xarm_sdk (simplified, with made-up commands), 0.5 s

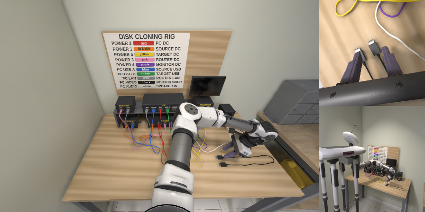R 668 -289 70, 2 41 -91, 100 -10 -2, 39. Base. Camera 255 14 672, 78 13 -61, 16 -99 0
arm.set_servo_cartesian([667.7, -289.2, 70.5, -179.0, -24.3, 84.1])
arm.set_gripper_position(304)
base.move(0.0, 0.0, 0.0)

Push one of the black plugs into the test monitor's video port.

arm.set_servo_cartesian([669.1, -291.1, 55.5, -179.6, -24.0, 84.4])
base.move(0.1, 0.0, 0.0)
